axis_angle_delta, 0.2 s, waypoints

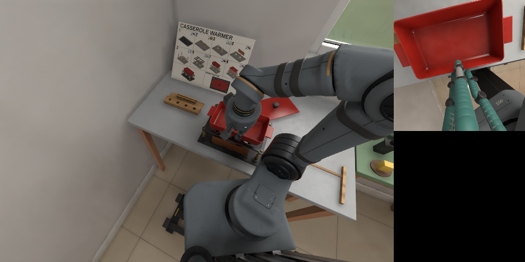R 340 -8 956, 16 -9 -98, 0 -100 9, 26. Base. Head -4 58. Camera 9 164 1518, 53 -4 -85, -7 -100 0

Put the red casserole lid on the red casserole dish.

position: -0.1 -0.1 2.6; rotation: -0.87 0.49 0.10 0.4; gripper: 5.0
base: 0.0 0.0 0.0
head: -0.9 0.0
